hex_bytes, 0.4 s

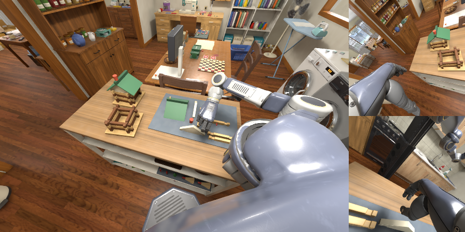R 162 509 330, -10 98 -15, -42 -18 -89, 23, tips 15 28 124, 24 66 126, 6 66 126, -10 40 66, -21 39 59. L -473 218 160, 0 100 0, 47 0 -88, 96, tips 15 12 123, 21 -106 124, 4 -106 125, -13 -107 122, -28 -104 102. Base. Head -28 51. Camera 646, 0 78 62, 100 0 0

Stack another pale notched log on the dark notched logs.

ADB55A93F7E1883672C2D800800800800800800800800800800800800800800800800800800800800800000800800800800800800800800800800800800800800800800800800800800
